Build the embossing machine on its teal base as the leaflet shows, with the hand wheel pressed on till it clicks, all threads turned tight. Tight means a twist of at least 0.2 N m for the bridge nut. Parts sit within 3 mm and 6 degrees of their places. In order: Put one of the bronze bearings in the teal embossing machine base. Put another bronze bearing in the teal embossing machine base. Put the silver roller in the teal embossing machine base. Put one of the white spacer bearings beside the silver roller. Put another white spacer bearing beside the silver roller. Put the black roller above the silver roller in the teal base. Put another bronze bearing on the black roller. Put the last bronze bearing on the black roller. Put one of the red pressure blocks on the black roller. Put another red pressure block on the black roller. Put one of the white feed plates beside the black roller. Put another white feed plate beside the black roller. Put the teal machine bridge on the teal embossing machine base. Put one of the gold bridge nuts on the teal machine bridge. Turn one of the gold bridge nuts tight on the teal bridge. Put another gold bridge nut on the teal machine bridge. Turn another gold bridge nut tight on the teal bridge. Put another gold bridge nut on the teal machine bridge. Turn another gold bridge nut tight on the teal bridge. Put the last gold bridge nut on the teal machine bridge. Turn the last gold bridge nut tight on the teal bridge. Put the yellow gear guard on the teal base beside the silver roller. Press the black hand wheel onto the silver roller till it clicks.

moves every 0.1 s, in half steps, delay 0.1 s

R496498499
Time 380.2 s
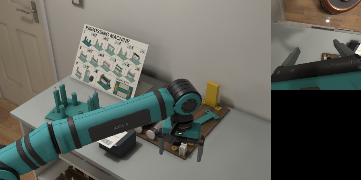C536 R528717460500600500404500529110

B504502500
B513506500
B525512500
R498498502 B537518500
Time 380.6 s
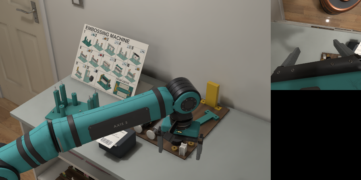C536 R528717463500600500404500529110

B547523500
B554527500
B557528501
B556528501
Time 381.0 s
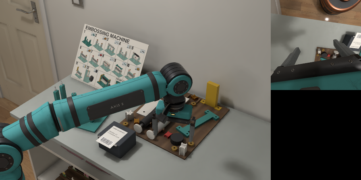C536 R523717490500600500404500529110

B552525500
B545522500
B535517500
B524512500
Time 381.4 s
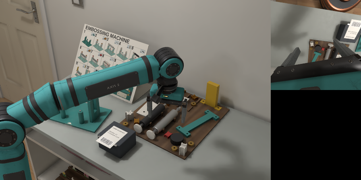C536 R520717509500600500404500529110

hold
hold
hold
hold
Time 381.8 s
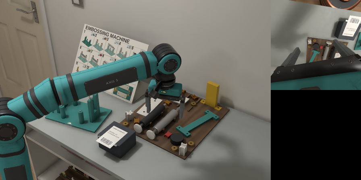C536 R520717513500600500404500529110

hold
hold
hold
R499490506502498500460
R502482517502494498460
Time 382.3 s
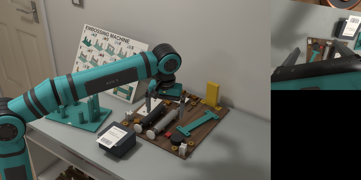C536 R520717513500600500404500529110

R511480543507488497460
R519486572509484496460
R529498601513478497500
R533506620517474498500
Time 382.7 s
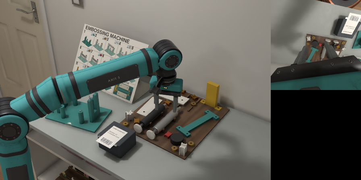C536 R522715521501600504403500523038

R537518629519472498500
R536522633519472498500
R536530635519472498500
R536532635519472498500
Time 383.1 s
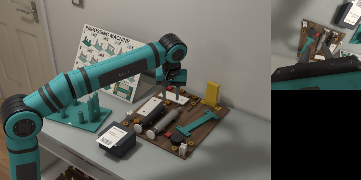C536 R528717542501599513400500508038

R534536633520472500500
R534538631520470500500
R534542631520470502500
R534544631520470502500
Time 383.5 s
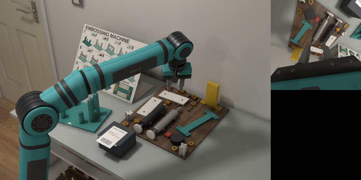C536 R534724564498597523400500491038

R533548630520472502500
R531550628520472502500
R529554625520472504500
R530558621519472506500
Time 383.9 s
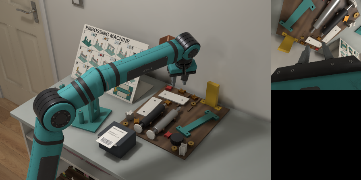C536 R540732585492594532403500475038

R530562621519472506500
R529564619519472506500
R528570615517472506500
R525576610517470508500
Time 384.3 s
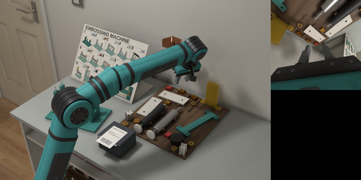C536 R545742605483590539408500460038

R523584601517470508500
R520590593516472510500
R516592575516474510500
R510590556514478509500
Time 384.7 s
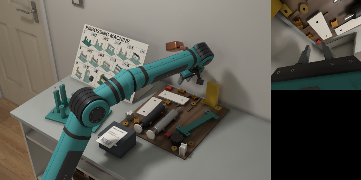C536 R549754620473586542415500447038

R505572534511482507500
R500550516507488504500
R497526505
hold
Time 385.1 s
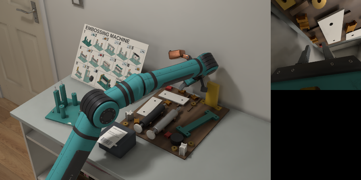C536 R551768627465582544422500438038

hold
hold
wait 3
R497494497
hold
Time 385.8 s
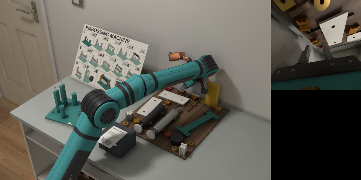C536 R551769627464582545423500437038

hold
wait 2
R498502500
R498510500500498500500
R498522500
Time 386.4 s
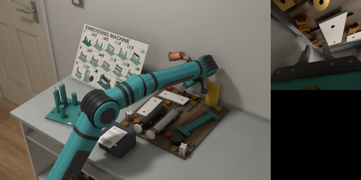C536 R550769627464582545423500437038

R498530500
R498528500
R498520500
hold
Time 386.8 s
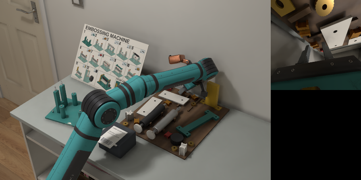C536 R551774627463582544423500436038

hold
hold
hold
R497496497498500500462
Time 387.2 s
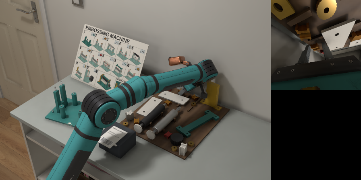C536 R551775627463582544423500436038

hold
hold
hold
R498490500
R498480500502500500500
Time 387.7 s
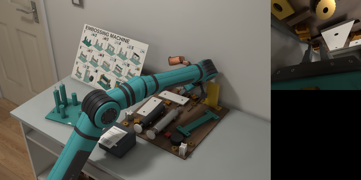C536 R550775627463582544423500436022

R492458498502504500500
R481434492502512500500
R461412483500520500500
R438400474500526498500
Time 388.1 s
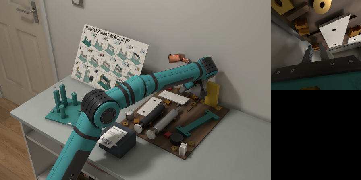C536 R550771627464582545422500438022

R417400467500530498500
R404404460500530498500
R397412457500532500500
R393420454500532500500
